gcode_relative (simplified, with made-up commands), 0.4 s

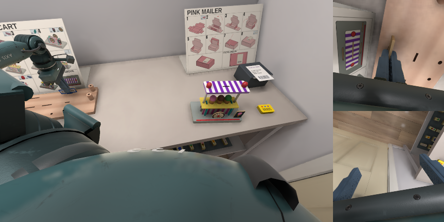R 331 -335 1143, 0 0 -100, 30 95 0, 110. L 252 670 842, 0 0 -100, -74 -67 0, 3. Base. Head 31 53. Camera 93 38 1278, 52 31 -80, 51 -86 0

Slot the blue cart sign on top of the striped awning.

T2 G91 G1 X20.2 Y-47.3 Z48.2 A-1.1 B1.6 C-0.7 S0.0
